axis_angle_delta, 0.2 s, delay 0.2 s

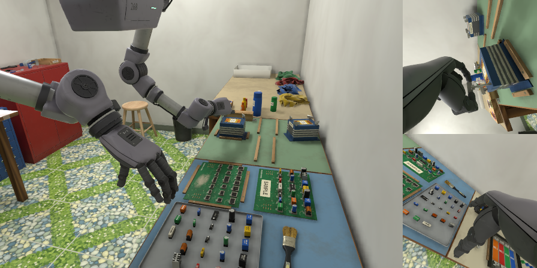R 219 -351 1000, 0 0 -100, 100 0 0, 96, tips 15 -12 123, 26 105 124, 5 106 125, -16 106 122, -40 102 103. L 231 419 906, -23 88 -42, -93 -32 -16, 13, tips 16 -26 109, 23 -65 110, 5 -44 64, -12 -42 57, -28 -40 52. Base. Camera 456 -765 1316, -25 88 -40, 97 26 -2

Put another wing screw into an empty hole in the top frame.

right position: 0.0 0.0 0.0; thumb: 0.0 0.0 0.0
left position: 0.0 0.0 -0.5; rotation: -0.91 0.16 -0.39 0.1; gripper: 0.0; thumb: 0.1 -0.6 -0.3; index: 0.0 0.5 -0.2; middle: 0.0 -0.1 -0.1; ring: 0.0 0.0 -0.1; little: 0.0 0.0 -0.1
base: 0.0 0.0 0.0
